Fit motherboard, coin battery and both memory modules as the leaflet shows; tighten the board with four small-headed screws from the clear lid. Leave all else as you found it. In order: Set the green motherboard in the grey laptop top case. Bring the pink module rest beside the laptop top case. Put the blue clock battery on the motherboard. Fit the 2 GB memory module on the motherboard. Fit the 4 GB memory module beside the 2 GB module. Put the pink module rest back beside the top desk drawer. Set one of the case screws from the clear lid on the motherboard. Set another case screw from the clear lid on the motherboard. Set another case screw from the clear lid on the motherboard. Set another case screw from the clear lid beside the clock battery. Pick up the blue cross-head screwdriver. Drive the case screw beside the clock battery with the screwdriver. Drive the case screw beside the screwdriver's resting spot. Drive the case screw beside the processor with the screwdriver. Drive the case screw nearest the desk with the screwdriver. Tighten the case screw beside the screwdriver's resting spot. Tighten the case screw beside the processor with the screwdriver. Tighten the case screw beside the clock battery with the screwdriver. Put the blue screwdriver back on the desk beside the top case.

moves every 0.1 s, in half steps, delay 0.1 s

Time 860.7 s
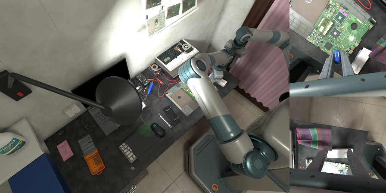C562 R640750443500600500563500422060e721704444 L607758409500600500520500598019e548655358

L500508500500638500500e485542505
L500508500500638500500e487540504
L500508500500638500500e487542504
L502508500500638500500e489540504
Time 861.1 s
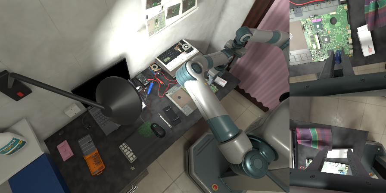C562 R640750443500600500563500422060e721704444 L607758409500600500586500551019e545660359

L502508500500640500500e490536504
L502508498500640500500e492532503
L502508498500638500500e492534503
L502508498500638500500e492530501
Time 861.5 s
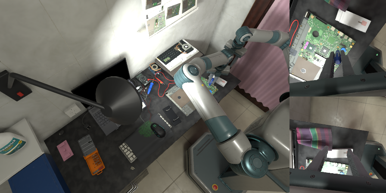C562 R640750443500600500563500422060e721704444 L607758409499600500595501469019e544665359

L501508496500638500500e492530501
L501508496500640498500e492530501
L501506496500638498500e492530501
L501506496500638500500
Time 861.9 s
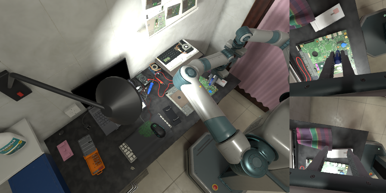C562 R640750443500600500563500422060e721704444 L608758409500600500539500408019e543669359

L501506494500638500500
L499508494500640500500e494522499
L497508494500640498500e494520499
L497508494500638498500e494520499
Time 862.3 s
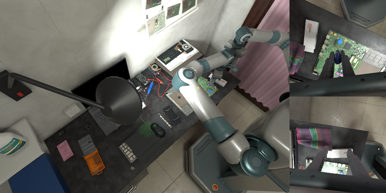C562 R640750443500600500563500422060e721704444 L608758409499600500457500410019e541672359

L497508496500638498500e494522499
L497508496500638500500
L497506496500638500500
L497506496500638500500
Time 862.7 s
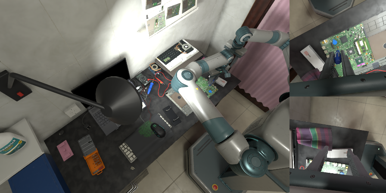C562 R640750443500600500563500422060e721705444 L608758408500600500404500473019e541674359

L495508497500640498500e494520499
L495508497500618498500
L498508498500572498500
L500508498500532500500
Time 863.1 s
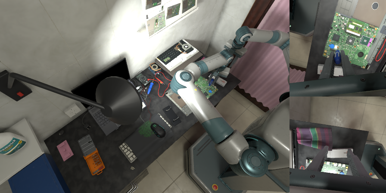C562 R639750443500600500563500422060e721704444 L607758408500600500412500548019e540676359

hold
hold
hold
L499502496500454498500
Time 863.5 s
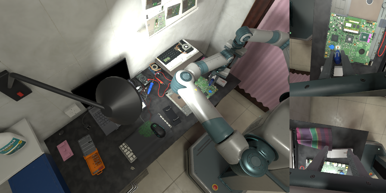C562 R640750443500600500563500422060e721704444 L607758408499600500416499554019e540677359

L502498498500406498500e500498500
L502498498500374500500
L504498497500366500500e504490501
L504498497502364500500
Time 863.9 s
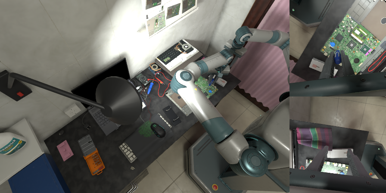C562 R639750443500600500563500422060e721704444 L607758408500600499400500502019e540676359

L502498498502364500500e504490501
L502498500500364500500
L502498500500364500500e509484503
L500498502500364500500
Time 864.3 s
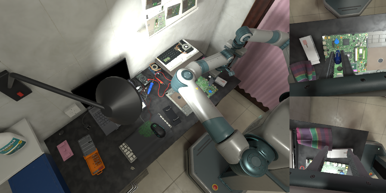C562 R640750443500600500563500422060e721704444 L608758408500600500433500426019e540674359

L500498500500364500500
L500498500500364500500e509486503
L500498500500364502500
L498498500500364502500
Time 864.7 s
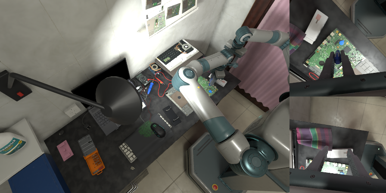C562 R639750443500600500563500422060e721704444 L608758409500600500511500401019e541671359

L498498500500364500500e509486503
L496498499502364500500
L496498499502364500500e508478501
L495498497500364500500
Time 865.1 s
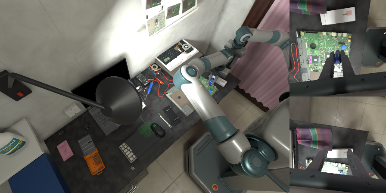C562 R640750443500600500563500422060e721704444 L607758409500600500582500443019e543667359

L498498498500364500500e513478502
L497498496500364500500
L497498496500364502500e514476502
L497498494500364500500
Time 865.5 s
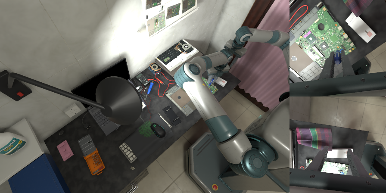C562 R640750443500600500563500422060e721704444 L607758409500600500597500524019e544663359

L497498494500364500500e516468499
L499498494500364500500
L499498494500364502500
L501498494500370502500
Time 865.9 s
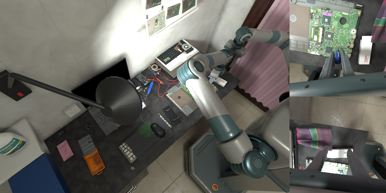C562 R640750443500600500563500422060e721704444 L607758409500600500546500589019e547657358

L499502496500442500500e511492502
L500508498500536500500
L500508500500606500500
L500508500500634500500e483542505
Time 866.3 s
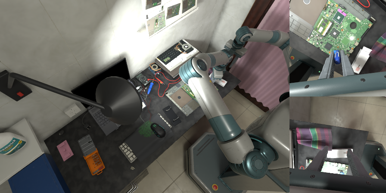C562 R640750443500600500563500422060e721704444 L607758409499600500526500597019e549654358

L500508500500638498500e482540503
L500508500500638498500e484538503
L502508500500638498500e487542504
L502508500500638500500e489540504
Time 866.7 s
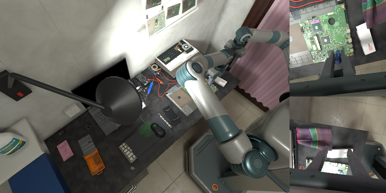C562 R639750443500600500563500422060e721704444 L607758409500600500589500545019e546660359

L502508498500638500500e490536504
L502508498500638500500e490538504
L502508498500640498500e490532502
L502508498500640498500
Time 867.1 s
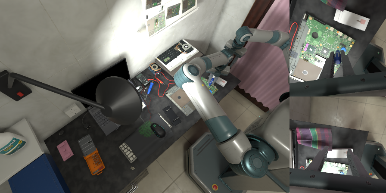C562 R640750443500600500563500422060e721704444 L607758409499600500593500463019e544665359

L501508496500638498500
L501508496500638500500e492530501
L501508496500638500500e494526501
L501508494500638500500e494526501
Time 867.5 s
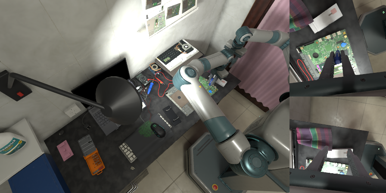C562 R640750443500600500563500422060e721704444 L608758409500600500533500406019e542669359

L501508494500638498500e492526499
L499508494500640498500e492526499
L499508494500640498500e492526499
L499508494500638498500e494522499
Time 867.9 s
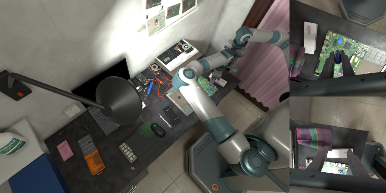C562 R640750443500600500563500422060e721704444 L608758409500600500451500413019e542672359

L497508494500638498500
L497508496500638500500
L497508496500638498500
L497508496500638498500e494522499
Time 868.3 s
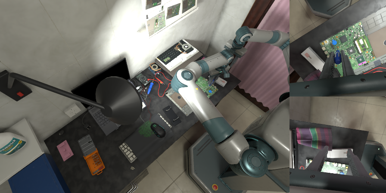C562 R640750443500600500563500422060e721705444 L608758408500600500402500479019e540674359

L495508497500638498500e496514499
L497508496500606498500e498512500
L498508498500560500500e498514500
hold
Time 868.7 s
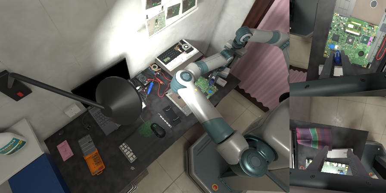C562 R640750443500600500563500422060e721705444 L607758408500600500414500550019e540676359

hold
hold
L499502496500454500500
L502498498500406500500
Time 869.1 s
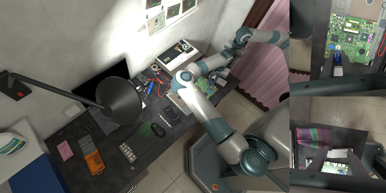C562 R640750443500600500563500422060e721704444 L607758408500600500415500553019e540676359

L502498498500374500500e504490501
L502498498500366500500
L502498498502364500500
L502498498502364500500e504490501
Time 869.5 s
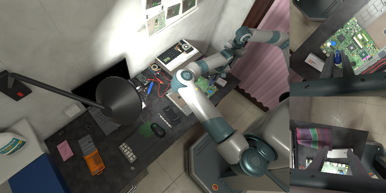C562 R640750443500600500563500422060e721704444 L607758408500600499402500481019e540675359

L502498500500364500500
L502498500500364500500
L502498502500364500500e511484504
L500498500500364500500
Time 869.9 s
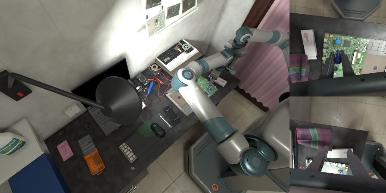C562 R640750443500600500563500422060e721704444 L608758409500600500450500413019e541673359

L500498500500364500500
L498500500500364500500e509486503
L498498500500364502500
L498498500500364502500
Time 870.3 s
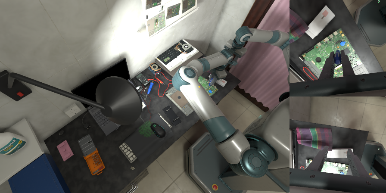C562 R639750443500600500563500422060e721704444 L608758409500600500532500405019e542670359

L498498498500364502500e511482502
L498498498500364500500
L495498497502364500500e506480499
L495498497502364500500e510476500
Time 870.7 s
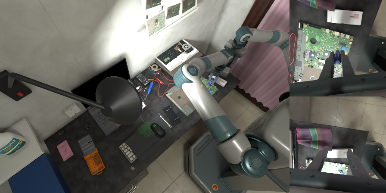C562 R640750443500600500563500422060e721704444 L607758409500600500592500462019e543666359

L497498496500364500500
L497498496500364500500e514476502
L497498496500364500500
L497498496500364500500e518470501
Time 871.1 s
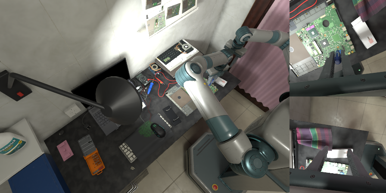C562 R640750443500600500563500422060e721704444 L607758409500600500590500544019e545661359

L499498494500364500500
L499498494500362502500
L501498494500370502500e522470500
L499502496500448500500
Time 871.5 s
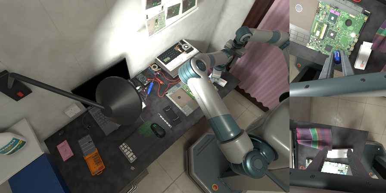C562 R640750443500600500563500422060e721704444 L607758409500600500526501597019e548655359

L500508498500542500500
L500508498500610500500e483538505
L500508500500634498500e483540505
L500508500500638498500
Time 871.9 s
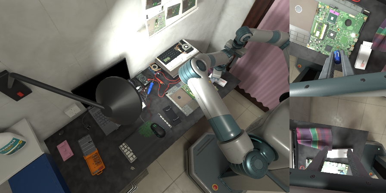C562 R639750443500600500563500422060e721704444 L607758409499600500547500588019e548655359

L500508500500638498500
L502508500500638500500e487542504
L502508498500638500500e489540504
L502508498500640500500e492532503
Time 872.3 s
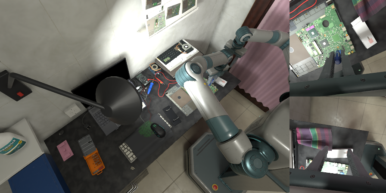C562 R640750443500600500563500422060e721704444 L607758409500600500597500524019e545661359

L502508498500640500500e492534503
L502508498500640500500e492534503
L501508496500638500500e492534503
L501508496500638500500e490534502
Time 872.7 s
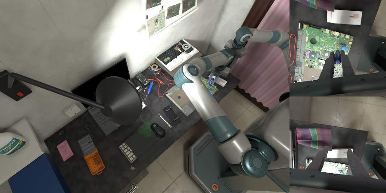C562 R640750443500600500563500422060e721704444 L608758409500600500582500442019e544665359

L501508496500638500500e492530501
L501508496500638500500e494526501
L499508494500638500500e494526501
L499508494500640498500e492526499
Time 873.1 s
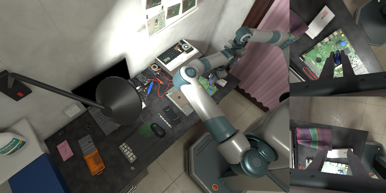C562 R640750443500600500563500422060e721704444 L608758409500600500511500401019e542669359

L497508494500640498500e492524499
L497508494500638500500
L499508494500638500500
L497508496500638500500
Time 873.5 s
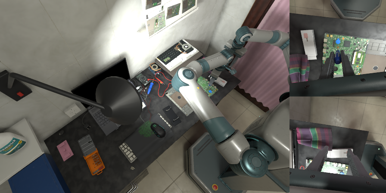C562 R639750443500600500563500422060e721704444 L608758408500600500432500426019e541672359

L497508496500640498500e494522499
L497508496500640498500e494520499
L497508496500640498500e496516499
L497508496500636500500
